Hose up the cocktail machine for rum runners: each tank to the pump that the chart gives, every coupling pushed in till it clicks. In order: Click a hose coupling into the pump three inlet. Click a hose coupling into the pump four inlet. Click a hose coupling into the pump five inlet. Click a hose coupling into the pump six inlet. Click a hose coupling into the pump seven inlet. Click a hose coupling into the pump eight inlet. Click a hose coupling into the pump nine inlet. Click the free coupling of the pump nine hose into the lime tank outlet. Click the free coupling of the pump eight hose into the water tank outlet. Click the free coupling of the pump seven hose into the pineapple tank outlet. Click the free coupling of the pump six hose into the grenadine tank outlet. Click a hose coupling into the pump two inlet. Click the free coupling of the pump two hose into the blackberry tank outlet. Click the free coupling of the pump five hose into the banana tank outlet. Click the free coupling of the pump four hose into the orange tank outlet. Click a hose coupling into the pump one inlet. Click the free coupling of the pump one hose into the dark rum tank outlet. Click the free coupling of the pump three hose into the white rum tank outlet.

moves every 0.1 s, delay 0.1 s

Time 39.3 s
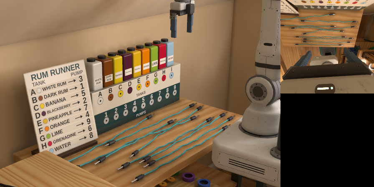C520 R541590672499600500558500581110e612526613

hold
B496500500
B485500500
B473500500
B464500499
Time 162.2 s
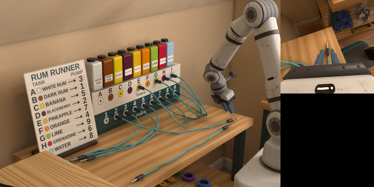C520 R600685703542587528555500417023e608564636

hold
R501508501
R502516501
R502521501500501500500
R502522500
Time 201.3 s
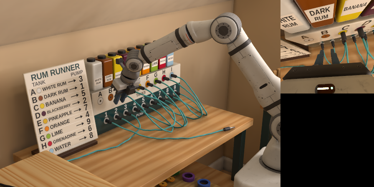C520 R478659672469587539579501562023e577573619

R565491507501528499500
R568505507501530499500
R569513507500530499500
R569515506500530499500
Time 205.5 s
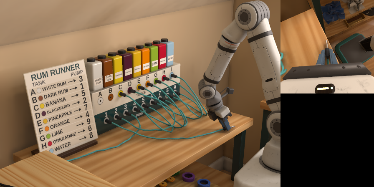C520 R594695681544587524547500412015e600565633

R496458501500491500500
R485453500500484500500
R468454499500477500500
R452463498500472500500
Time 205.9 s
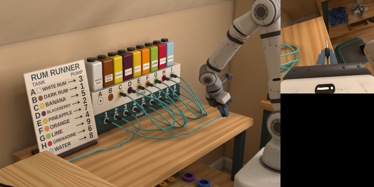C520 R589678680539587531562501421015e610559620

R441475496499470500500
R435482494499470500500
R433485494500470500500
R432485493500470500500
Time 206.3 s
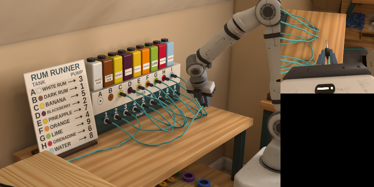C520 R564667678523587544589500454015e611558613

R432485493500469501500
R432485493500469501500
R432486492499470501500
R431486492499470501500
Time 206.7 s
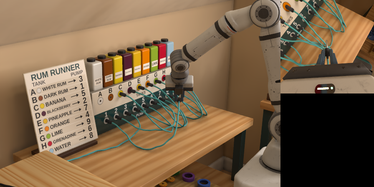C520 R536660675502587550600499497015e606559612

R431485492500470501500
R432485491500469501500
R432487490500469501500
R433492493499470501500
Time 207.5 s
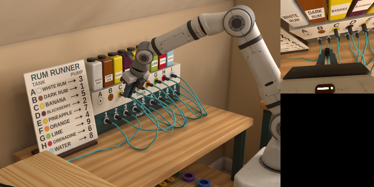C520 R483654669465587536571500570015e585567617

R483516512500496501500
R492511508
R497505503
hold
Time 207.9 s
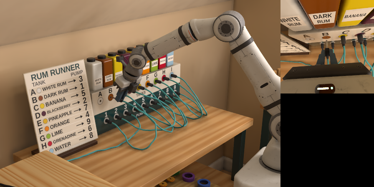C520 R476660673463587533567500574015e577573621

hold
hold
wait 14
R499500502500498500500
R497500504
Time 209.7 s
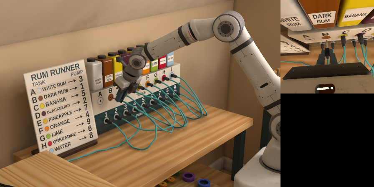C520 R476660673463587533567500574015e577573621

R495500506500498500500
R493499507
R492499507
R491499508
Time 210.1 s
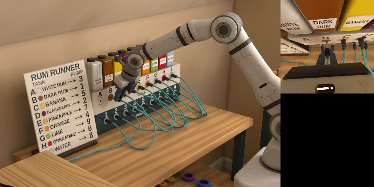C520 R474660676462587532565500576015e575574623

R490500509
R489500511
R488500510
R488500511
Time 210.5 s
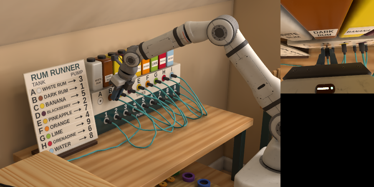C520 R471660678463587532565500576015e572577625

R489500510
hold
R499500501501500502500
R501500499
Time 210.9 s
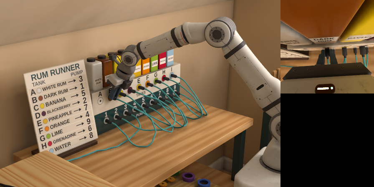C520 R469660680463587532565500576015e571579626

R502500499
hold
hold
R500499500
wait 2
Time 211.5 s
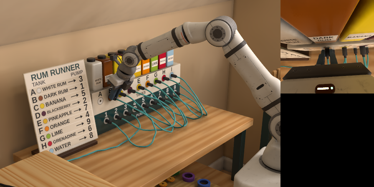C520 R469660680462586533565500576015e571578625

hold
R501500500500500500510
R501500500500500500508
hold
R500499500
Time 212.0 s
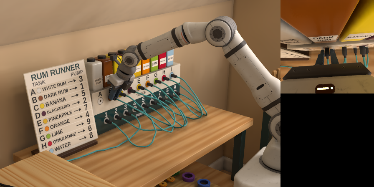C520 R469660680462587532565500576023e571578625

R501495498
R504484495
R504474488500497500500
R498470476501492500500
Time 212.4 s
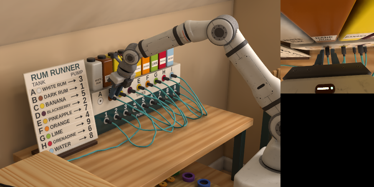C520 R470655678462586532565500576023e573577625

R488478464501486499500
R475496453502479498500
R465512447502473498500
R460520444502470499500
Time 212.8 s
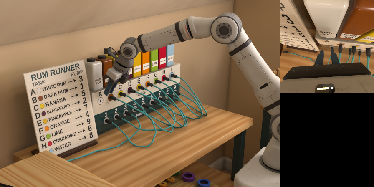C520 R463650662456587524545497589023e574574619

R461521445502470499500
R461521445502471500500
R461522445502471500500
R461521445502470501500
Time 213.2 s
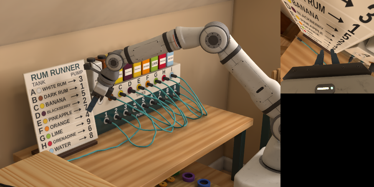C520 R447658638451587507504494600023e564581615

R461521445502470501500
R461522445502470501500
R462523446502470501500
R465524449502471502500
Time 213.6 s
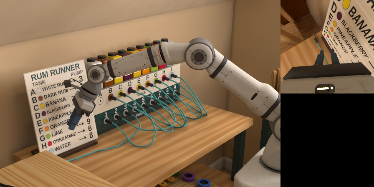C520 R431667615451587489461490592023e551595611

R469527455501475502500
R477530467501482502500
R486530480500488501500
R494523491500494501500
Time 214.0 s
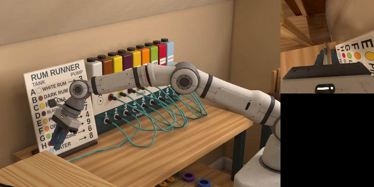C520 R420679598456586476434487574023e538615606

R498516497
hold
R501502500
hold
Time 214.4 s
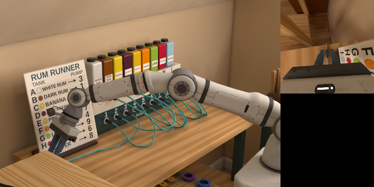C520 R419685597456586475432486572023e536621606

hold
hold
R500507501
R499515502
R499521502
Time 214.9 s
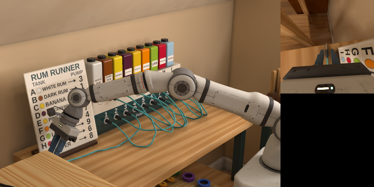C520 R419685597456586475432486572023e536621606

R500521501
R501518500500500501500
R500513500
R500506500
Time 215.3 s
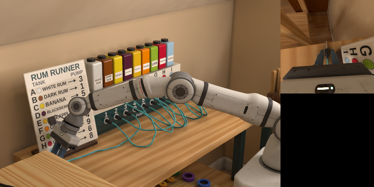C520 R418694597455586475432486572023e535624606

R500502500
hold
hold
R500499500500500500477
hold
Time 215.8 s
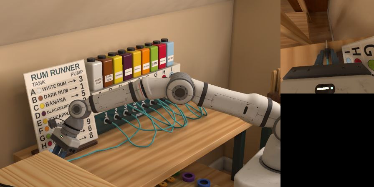C520 R418696597455586475432486572023e535625606

hold
hold
hold
hold
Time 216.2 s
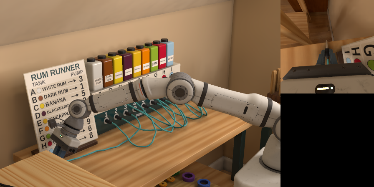C520 R418696598455586475432486572014e535625606

R501498500
R501488499
R502476499500502500500
R504462499499508499500
R508454502499514499500
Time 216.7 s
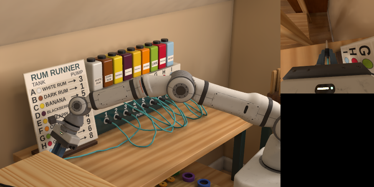C520 R419691597455586475433486573014e536622606

R517451514499521499500
R529455527498527498500
R537463539498530498500
R542472544498531498500
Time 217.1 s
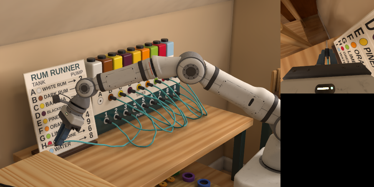C520 R426672603450586486456489589014e545602605

R544478547498531499500
R544479549498531499500
R544478549498530499500
R545479549497531499500
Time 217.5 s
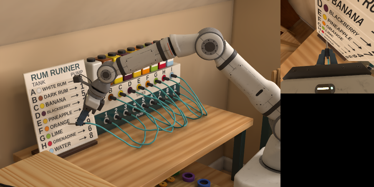C520 R443661622449586506500493600014e561583608

R545479548497531500500
R544480548498531500500
R538485550498529500500
R529494550499526500500
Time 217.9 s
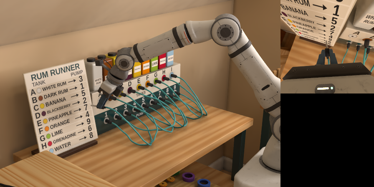C520 R462653642455587523542498591014e574573611

R512510541499519500500
R498523528500510500500
R492524517500504500500
R493516509
